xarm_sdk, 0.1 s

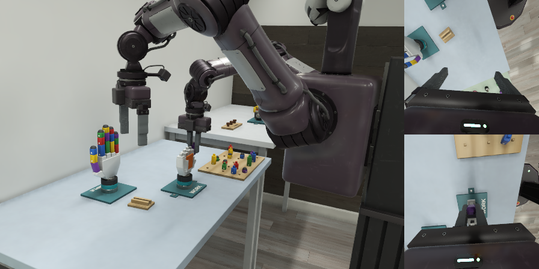R 516 -65 134, 0 0 -100, -99 -14 0, 17. L 444 311 270, 0 -1 -100, -91 41 0, 110. Base. Camera -105 860 466, 52 -82 -24, -84 -54 5
right.set_servo_cartesian([515.9, -64.9, 133.5, 180.0, 0.0, -82.1])
right.set_gripper_position(131)
left.set_servo_cartesian([443.7, 311.2, 269.9, -179.8, -0.3, -114.2])
left.set_gripper_position(850)
base.move(0.0, 0.0, 0.0)

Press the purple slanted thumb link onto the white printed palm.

right.set_servo_cartesian([516.4, -66.0, 132.9, 180.0, 0.0, -82.1])
right.set_gripper_position(0)
left.set_servo_cartesian([443.7, 311.0, 269.9, -179.9, -0.2, -114.2])
base.move(0.0, 0.1, 0.0)
